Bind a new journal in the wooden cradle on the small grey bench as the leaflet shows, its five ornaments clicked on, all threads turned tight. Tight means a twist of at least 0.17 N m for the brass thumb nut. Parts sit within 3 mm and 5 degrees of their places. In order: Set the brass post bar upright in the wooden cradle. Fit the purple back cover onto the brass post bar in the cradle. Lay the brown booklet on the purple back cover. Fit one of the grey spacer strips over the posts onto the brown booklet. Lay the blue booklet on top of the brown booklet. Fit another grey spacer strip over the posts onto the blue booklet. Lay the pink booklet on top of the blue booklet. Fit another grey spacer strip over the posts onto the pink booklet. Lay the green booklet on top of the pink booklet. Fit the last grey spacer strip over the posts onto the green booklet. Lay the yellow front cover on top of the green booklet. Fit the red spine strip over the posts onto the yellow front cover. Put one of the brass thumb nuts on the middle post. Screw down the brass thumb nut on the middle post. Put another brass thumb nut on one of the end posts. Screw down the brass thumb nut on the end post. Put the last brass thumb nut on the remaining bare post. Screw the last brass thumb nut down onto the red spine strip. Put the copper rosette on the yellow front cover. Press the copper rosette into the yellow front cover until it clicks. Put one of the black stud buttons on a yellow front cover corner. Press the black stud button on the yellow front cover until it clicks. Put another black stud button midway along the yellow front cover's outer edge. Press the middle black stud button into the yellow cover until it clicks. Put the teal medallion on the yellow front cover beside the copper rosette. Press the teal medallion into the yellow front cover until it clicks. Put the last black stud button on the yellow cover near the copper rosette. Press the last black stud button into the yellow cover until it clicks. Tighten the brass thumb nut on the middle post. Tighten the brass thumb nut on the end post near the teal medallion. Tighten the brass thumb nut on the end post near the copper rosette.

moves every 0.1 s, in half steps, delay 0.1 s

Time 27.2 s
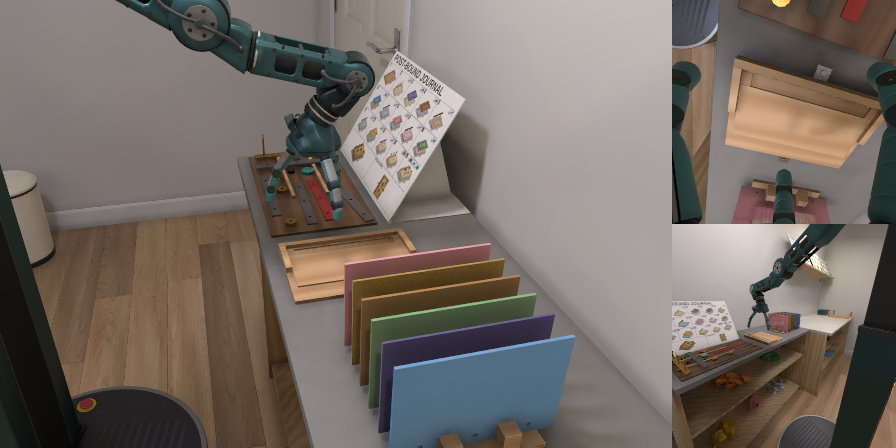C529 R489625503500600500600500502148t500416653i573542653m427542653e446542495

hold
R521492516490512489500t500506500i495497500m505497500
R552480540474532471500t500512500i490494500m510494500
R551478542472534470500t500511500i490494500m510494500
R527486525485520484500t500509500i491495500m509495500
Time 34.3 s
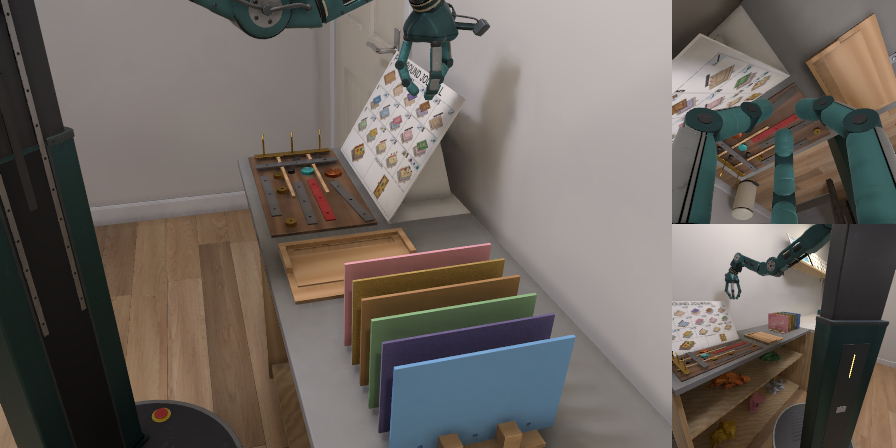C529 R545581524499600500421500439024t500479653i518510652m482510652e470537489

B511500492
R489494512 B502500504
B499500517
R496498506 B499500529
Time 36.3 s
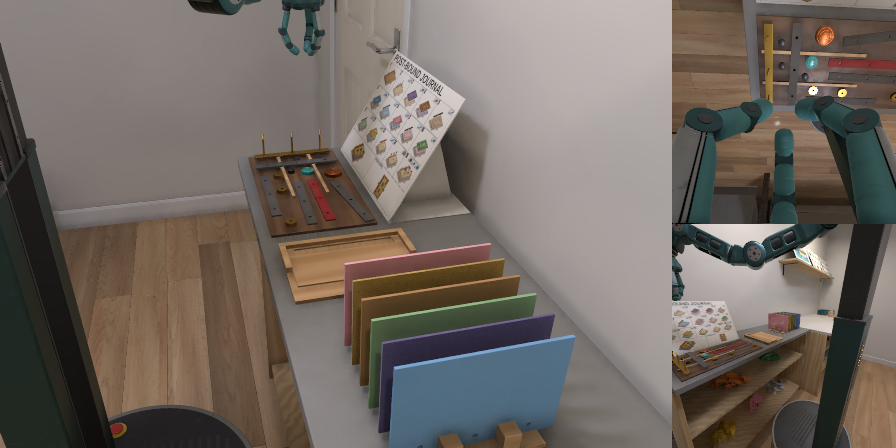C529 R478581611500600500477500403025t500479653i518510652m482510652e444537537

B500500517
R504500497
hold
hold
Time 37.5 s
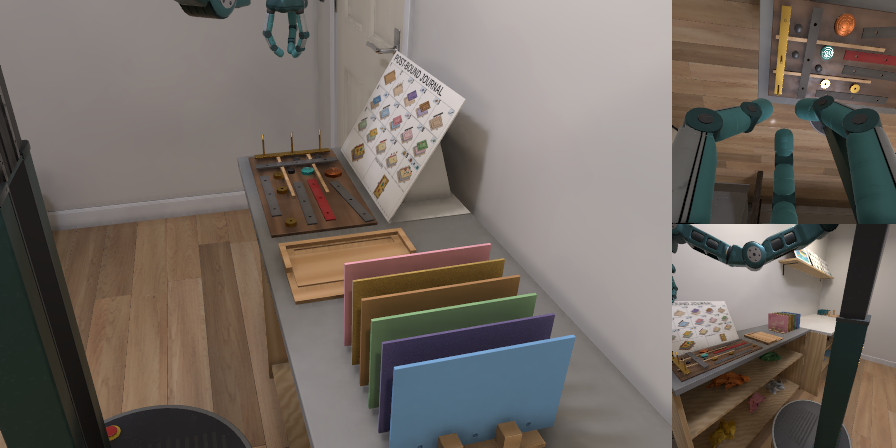C529 R470584615500600500483500401025t500479653i518510652m482510652e440539540

R500556500e498548499
R500552500e498546499
R500546500e500544500
R500540500e500542500
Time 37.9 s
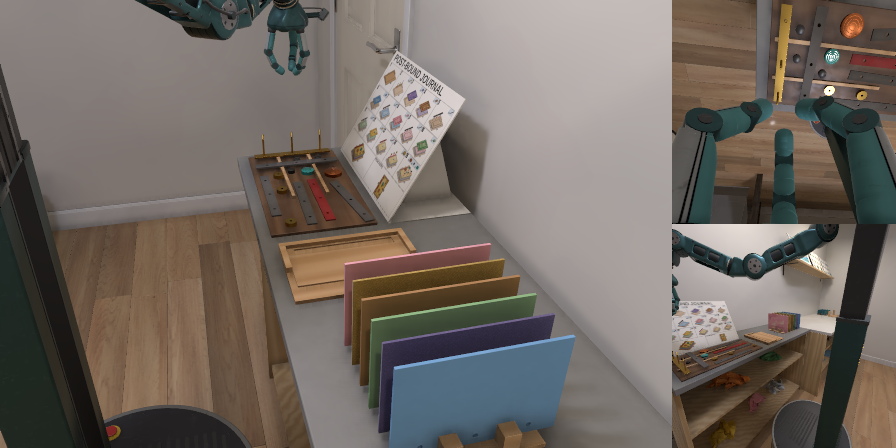C529 R470595615500600500483500401025t500479653i518510652m482510652e440549539

R500540500e500542500
R500542500e500544500
R500546500e500546500
R500546500e500546500
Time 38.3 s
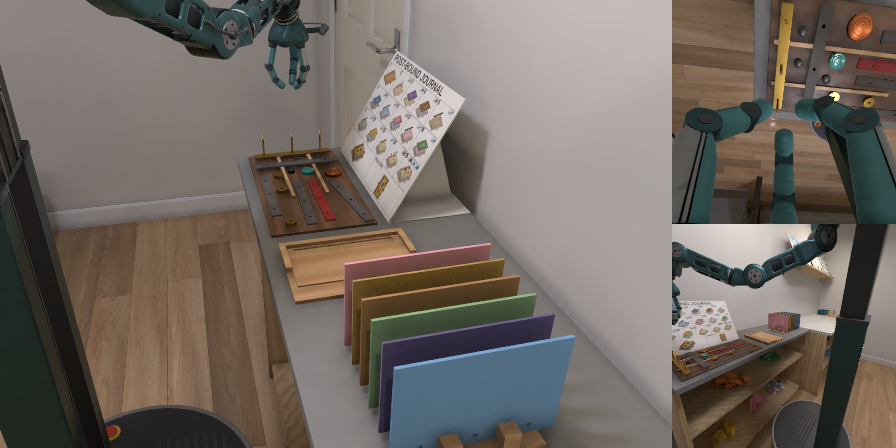C529 R470604615500600500483500401025t500479653i518510652m482510652e440558539

R500544500e500546500
R501544498e500546500
R501542498e500544500
R500538500e500542500
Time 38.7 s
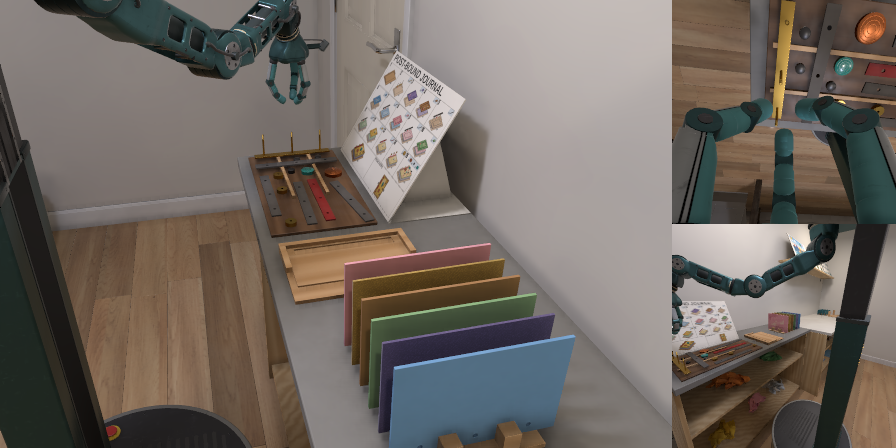C529 R471615615500600500483500401025t500479653i518510652m482510652e440569539

R500528500e501538503
R500514500
hold
hold
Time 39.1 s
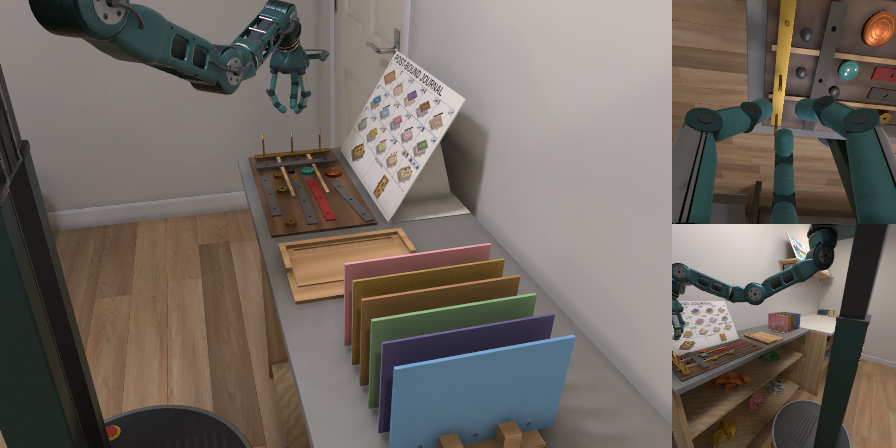C529 R471618615500600500483500401025t500479653i518510652m482510652e440575540

hold
hold
R501532498
R504556497
R504546497
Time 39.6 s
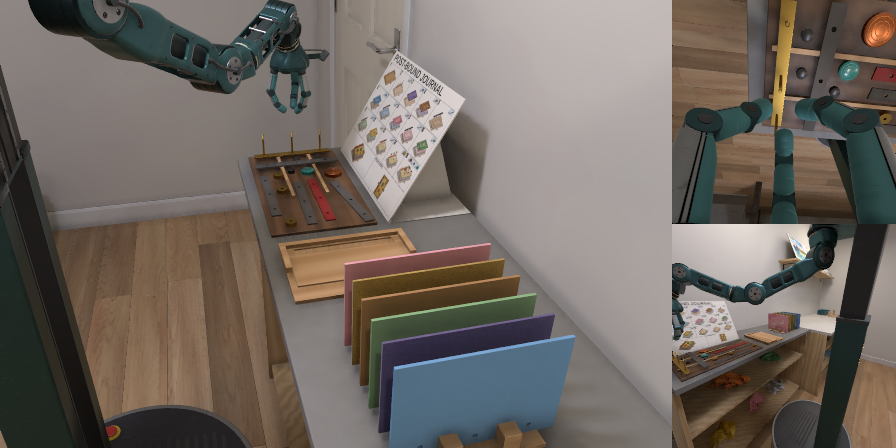C529 R471620615500600500483500401024t500479653i518510652m482510652e440575539

R502516501
hold
hold
hold
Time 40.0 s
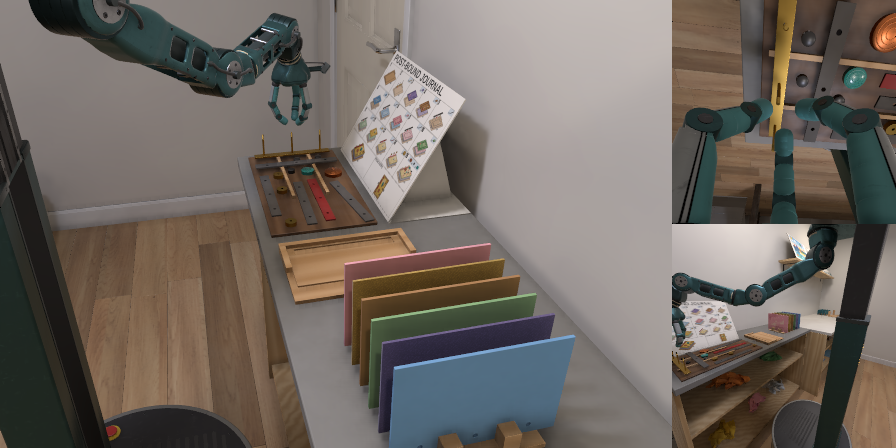C529 R471626615500600500483500401024t500479653i518510652m482510652e440576539

hold
hold
R497500501
hold
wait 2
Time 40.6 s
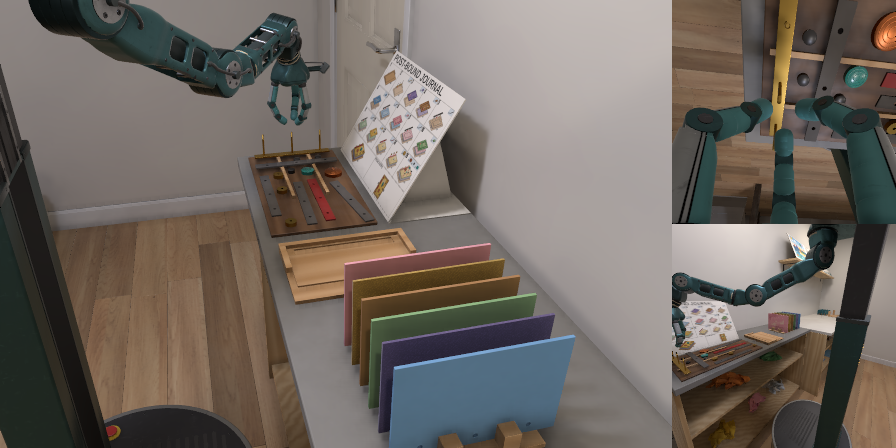C529 R471626615500600500483500401024t500479653i518510652m482510652e440576539

R500516500
R499532502
R496542503
R495540504
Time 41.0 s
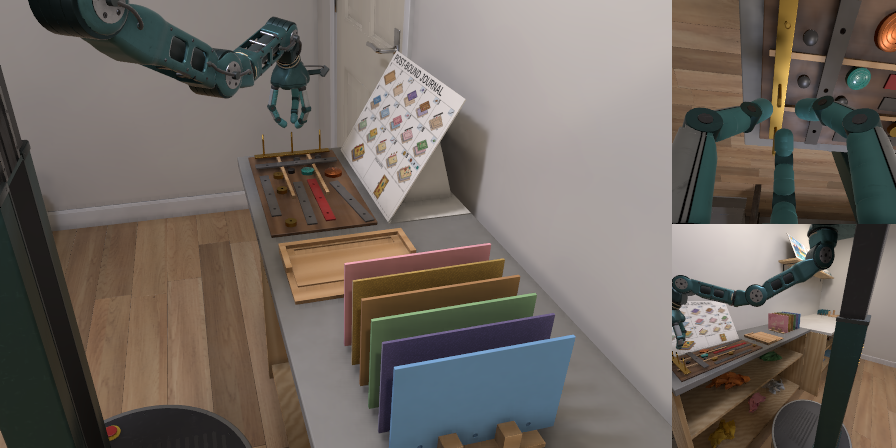C529 R470629615500600500483500401024t500479653i518510652m482510652e440576539

R496540503
R499538502
R500536500
R500534500
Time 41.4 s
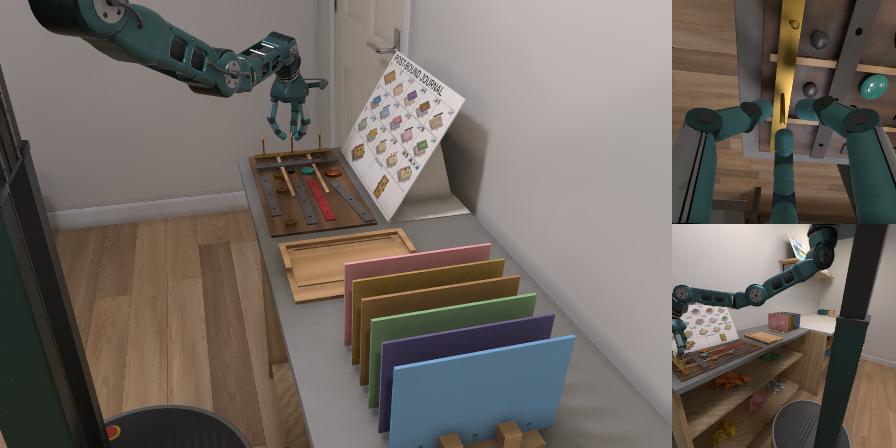C529 R470638616500600499483499401024t500479653i518510652m482510652e439576539

R500522500
hold
hold
hold
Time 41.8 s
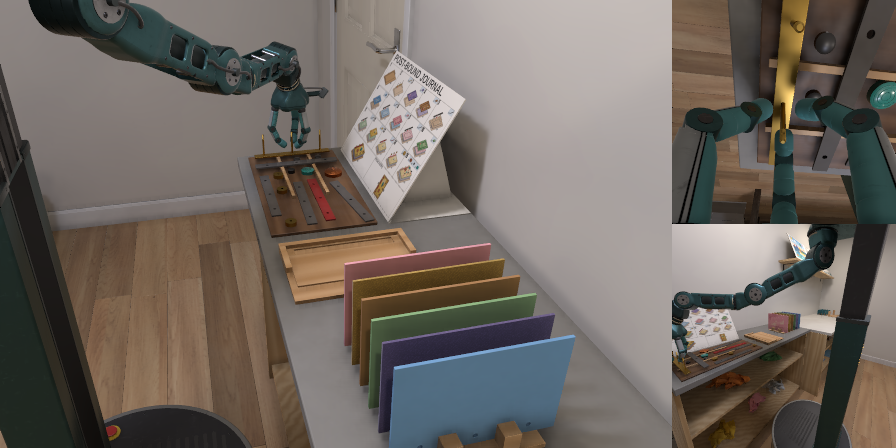C529 R470642616500600500483500401024t500479653i518510652m482510652e440575539

Rt500506500i496498500m504498500
hold
Rt500506500i496497500m504498500
Rt500506500i496497500m504497500
Rt500506500i496497500m504497500
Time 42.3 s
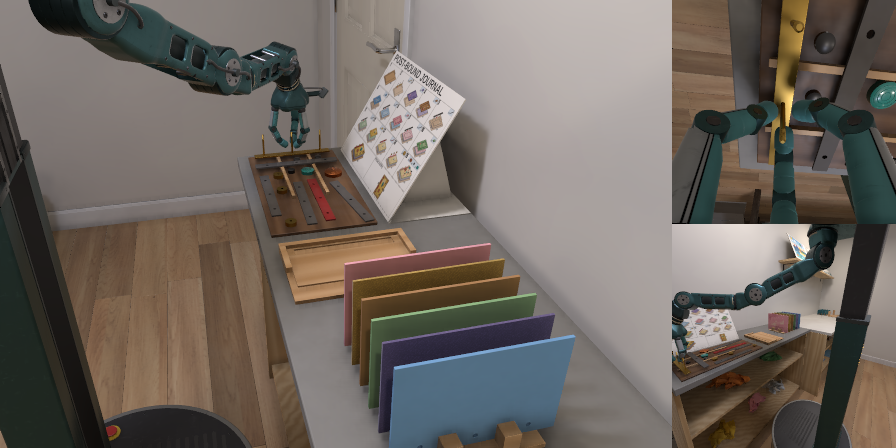C529 R470642616500600500483500401016t500485653i514508653m485508652e440575539

Rt500506500i495497500m504497500
Rt500502500i495497500m505497500
Rt500500499i495497500m505497500
Ri495497500m505497500
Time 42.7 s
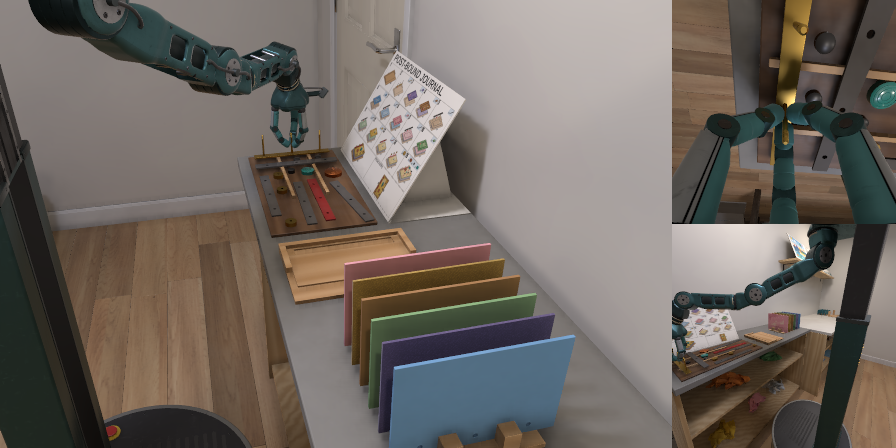C529 R470642616500600500483500401004t500491653i509505653m490506653e440575539

Rt500505498i495497497m504497497
Rt500511495i488493492m512493492
Rt500517492i481489486m518489486
Rt500516491i480489485m520488485
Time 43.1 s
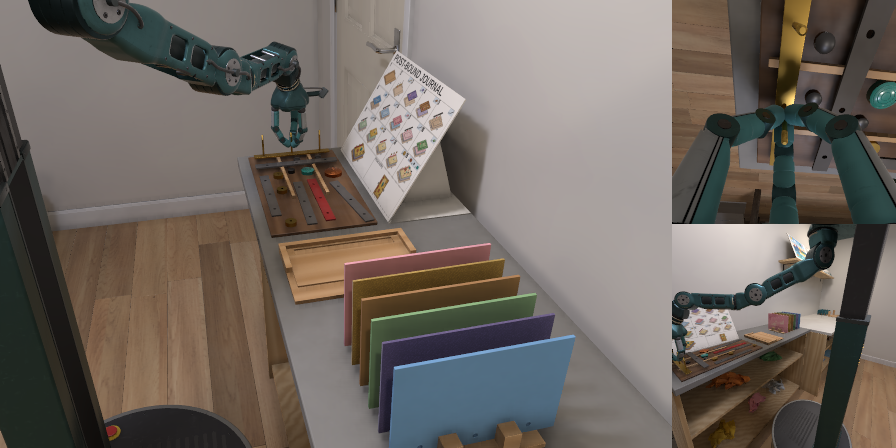C529 R470642616500600500483500401000t500493652i507504653m492505653e440575539

R501488498
R503470495
R507462481
R516468461499500502500m520489486
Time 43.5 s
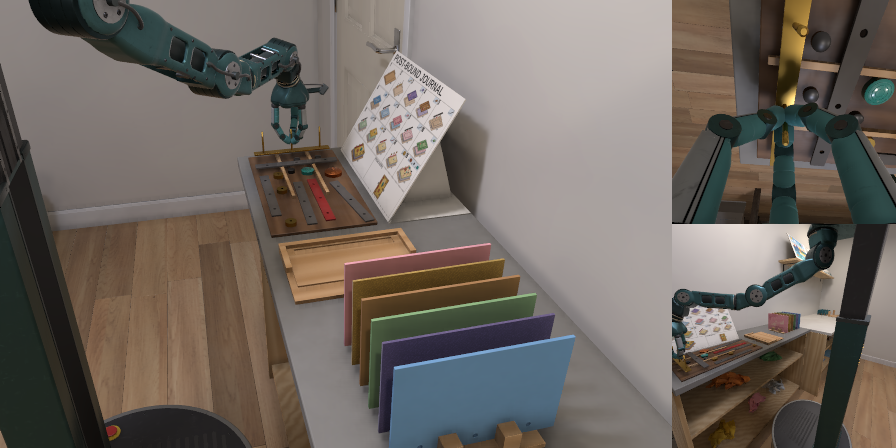C529 R470638615500600500483500401000t500493652i507504652m492504652e439578537

R522484439498500504500
R528494427498498504500
R531502417496498503500
R532502415496498503500
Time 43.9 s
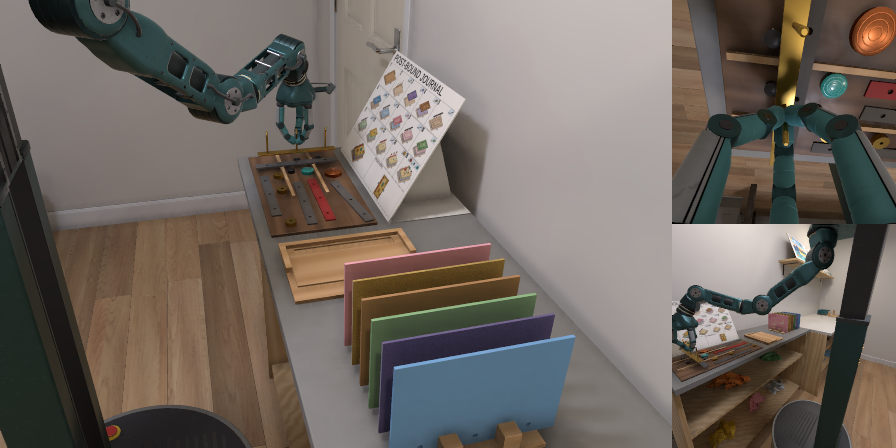C529 R475636603498600499484499401000t500493652i507504652m492504652e441586530

R530502414t500515491i480490486m520490486
R529502414i480490486m520490486
R527502413499500502500i480490486m520490486
R527500413i480490486m520490486
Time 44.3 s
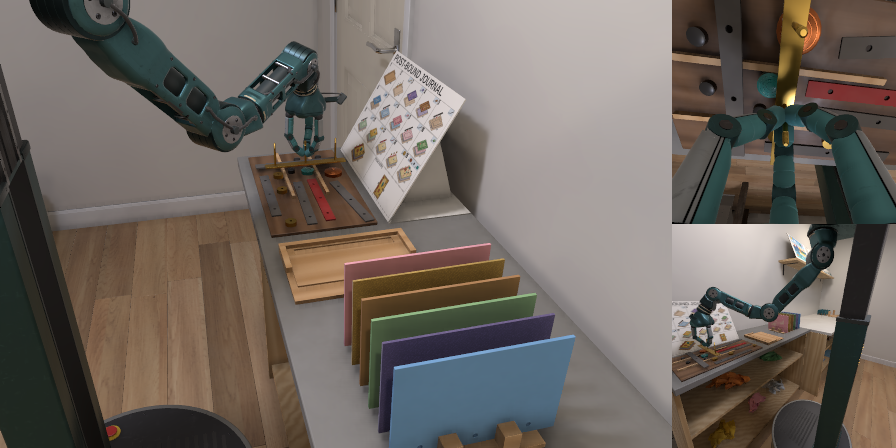C529 R482637582497600498484498401000t500494652i507504652m492504652e442598516

R527500413i480491486m520490486
R526500414500498500500i480491486m520490486
R526500414i480491486m520490486
R525500412500500500500i480491486m520490486
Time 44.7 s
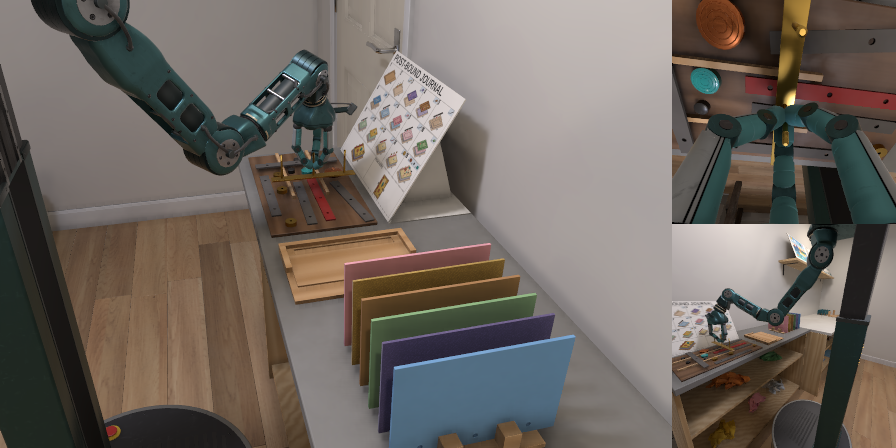C529 R487637567497600499485498401000t500494652i507504652m492504652e442602507

R525500412i480491486m520490486
R524500413500500500500i480491486m520491486
R522500413i480491486m520491486
R522502413500500500500i480492486m520491486
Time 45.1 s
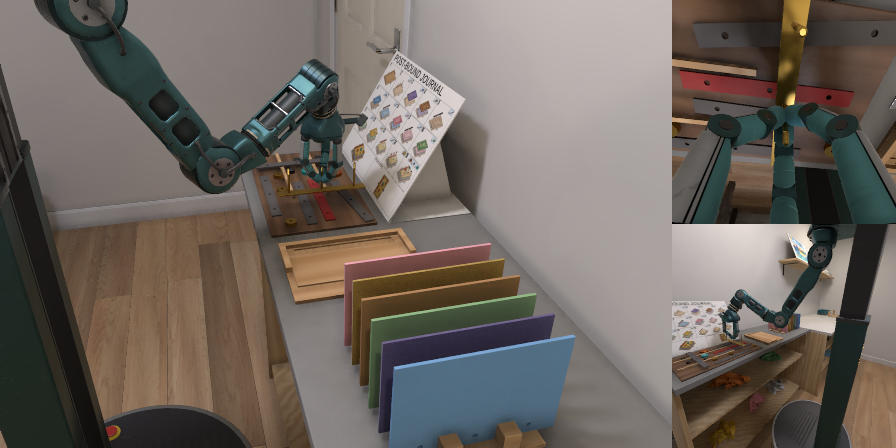C529 R492637548497600500485499401000t500494652i507504652m492504652e442606497

R522502413i480492486m520491486
R521500410501502498500t500516491i480492487m520491487
R521500412i480492487m520491487
R521500412i479492487m521491487
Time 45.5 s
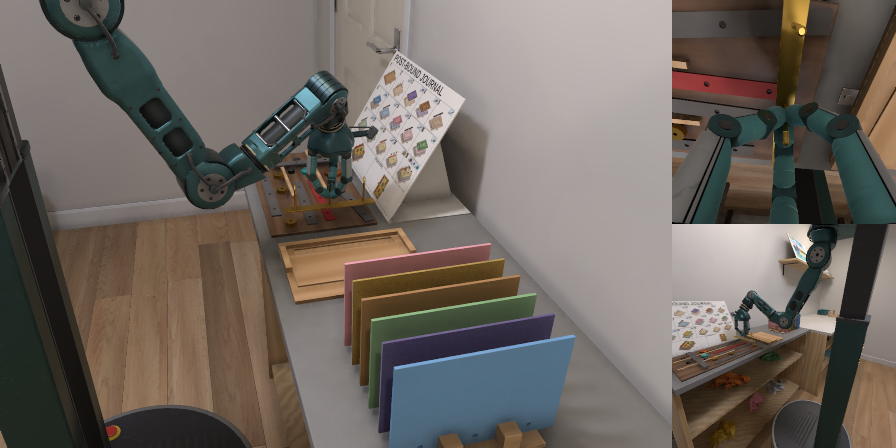C529 R496637530498600501484500401000t500494652i507504652m492504652e441609488

R521500414498500499500i479492487m521491487
R519502415499500497500i479492486m521492486
R517504423i479492486m521492486
R516506434i479492486m521492486
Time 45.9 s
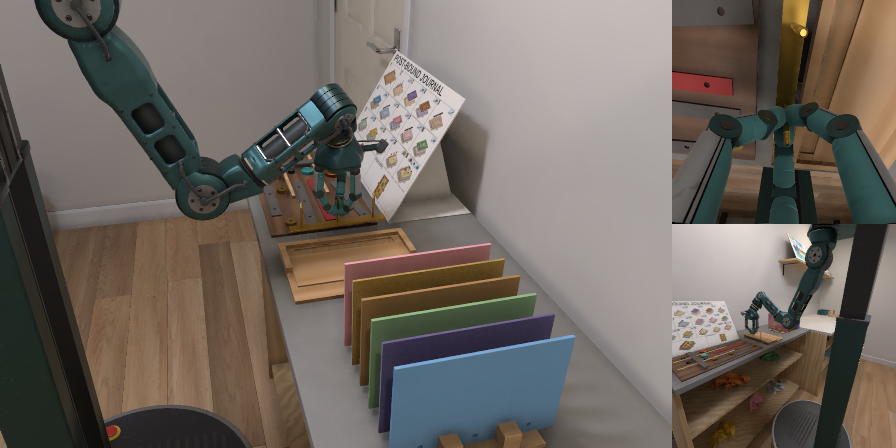C529 R500638512499600501484501401000t500494652i507504652m492504652e441611481

R510506454500502500500i479493486m521492486
R505504478i479493486m521492486
Ri479493486m521492486
Ri479493486m521492486
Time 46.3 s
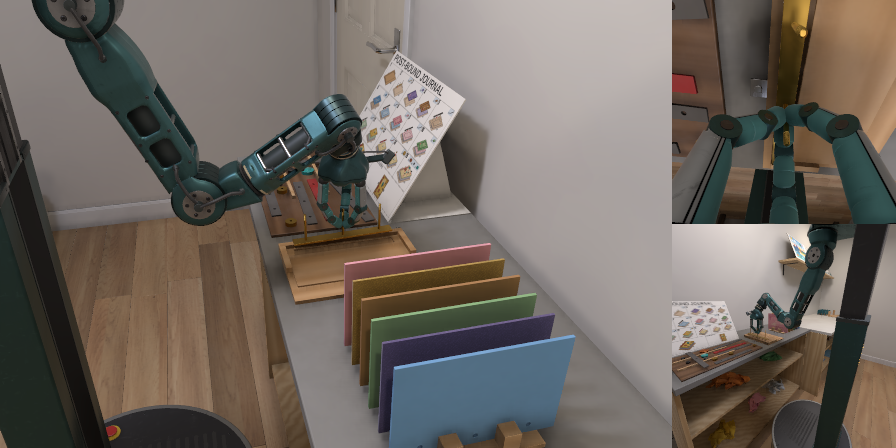C529 R502639504500600501483501401000t500494652i507504652m492504652e441611477

Ri478493486m521493486
R503504499497500501500i478493487m522493486
R505516496496502500500i478493487m522493486
R505522494496504500500i478494487m522493486
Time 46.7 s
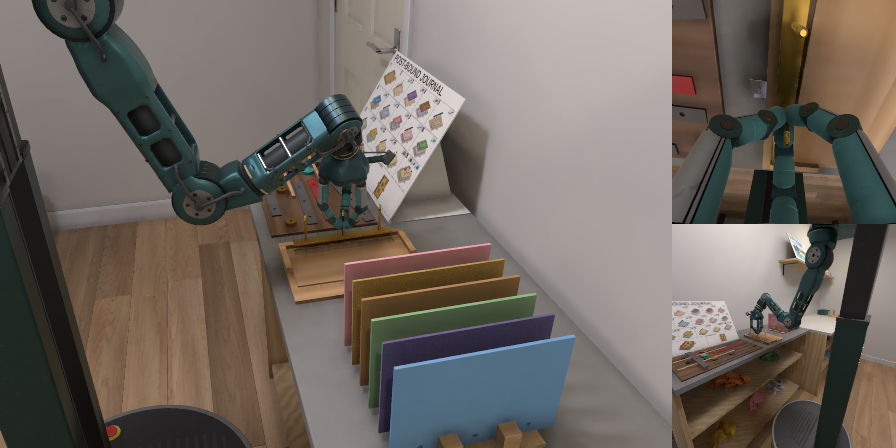C529 R503640504499600500483499401000t500494652i507504652m492504652e441611477

R505520496496502500500i478493486m522493486
R501516498i478493486m522493486
R500514500i478493486m522493486
R500510500i478494486m522493486
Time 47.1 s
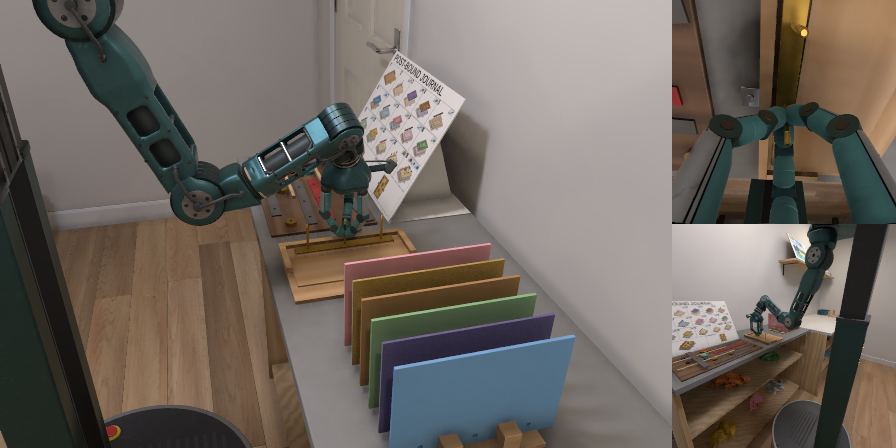C529 R503644503499600498482498402000t500495652i507504652m492504652e441611477

Rt500514491i478494486m521494487
Ri478494486m521494487
Ri478494487m522494487
Ri478495487m522494487
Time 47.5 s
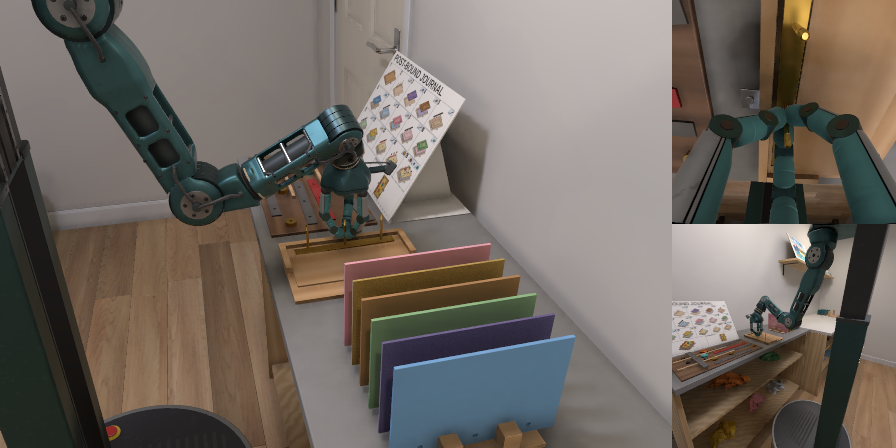C529 R503644503500600498482498402000t500495651i507504652m492505652e440611477

R498498499i479495488m522494487
R496492498t500509495i482489487m518490487
R499488497
R499492497500502500500t500510494i481489486
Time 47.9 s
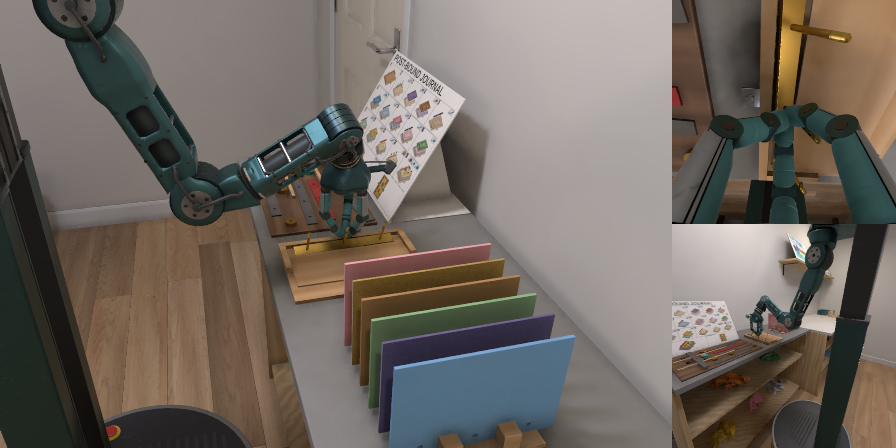C529 R503644503499600498482498402000t500498649i507504652m493504652e440611477

R501498498m519489486
R500506500
R500510500
R498510499t500508495i483490488m517490488
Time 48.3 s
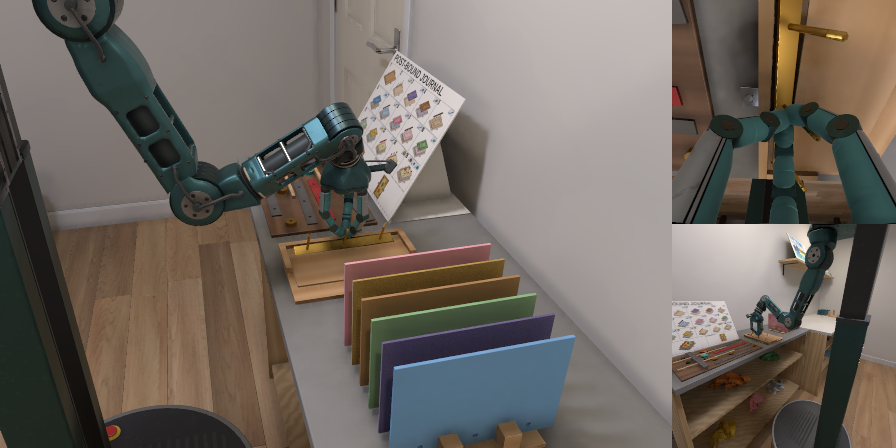C529 R503644503499600498481498402000t500498649i508504652m492504652e440611477

R498506499t500501499i492495495m508496495
R500504500t500497501i497498498m502499498
Ri497499498
hold
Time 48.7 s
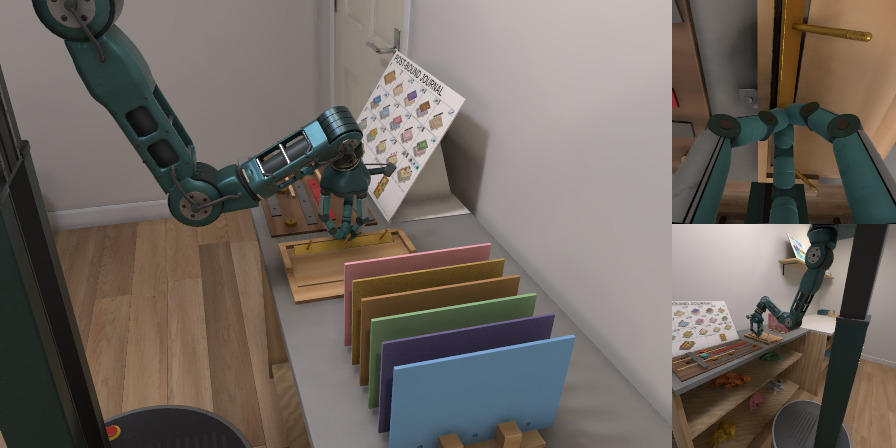C529 R503645503499600498481497402000t500496650i509505653m491505652e440611477

hold
Rt500496502i499499500m500500501
Rt500498502i497498500m502499500
Ri501500500m503498500
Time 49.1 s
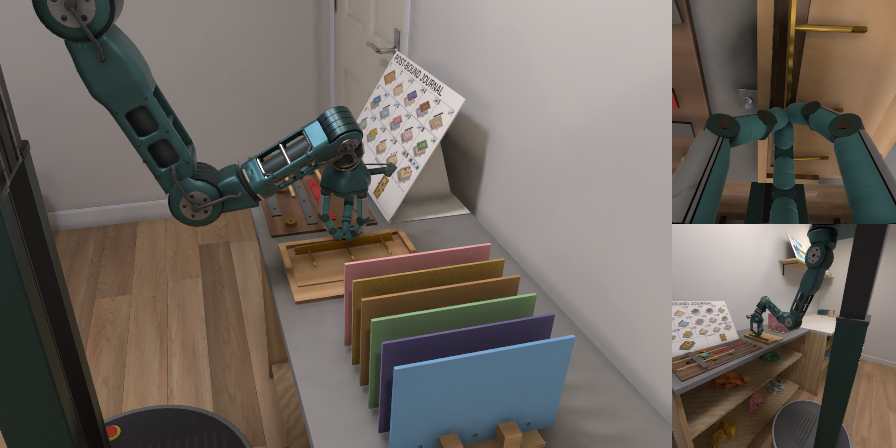C529 R503645503499600498481498402002t500494651i509505653m491505653e440611477

R500494500m504498500
R500488500t500498500i497498498m502499499
R499488502t500501499i493496497m504498497
hold
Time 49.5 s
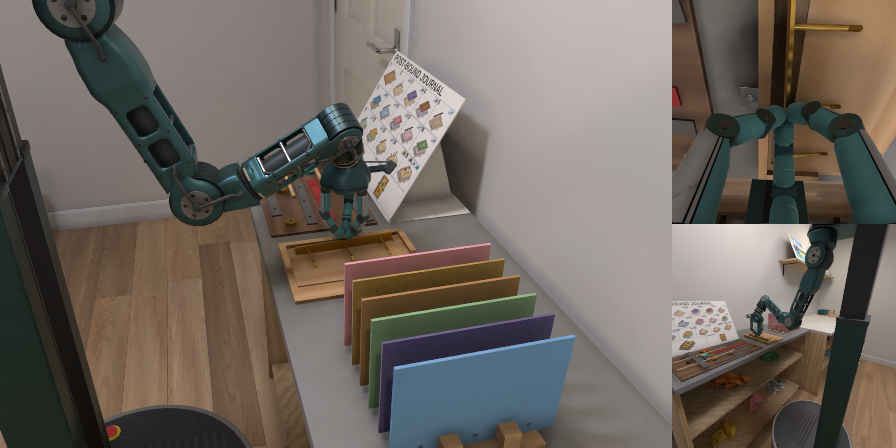C529 R503643503499600498481498402001t500492652i509505653m492505653e440611477

R497502501t500502499
R498506499
R500510500m504498498
R500510500
